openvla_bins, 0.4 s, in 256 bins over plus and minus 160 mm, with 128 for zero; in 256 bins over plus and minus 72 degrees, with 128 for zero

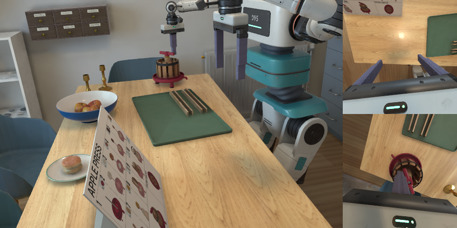R 15 -366 1963, 6 91 40, -92 21 -34, 0. L 176 -136 1000, 6 92 40, -30 -36 88, 128. Base. Camera 640, -6 -92 -40

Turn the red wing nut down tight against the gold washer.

126 131 123 127 125 126 1 128 128 128 128 128 128 255 128 128 128
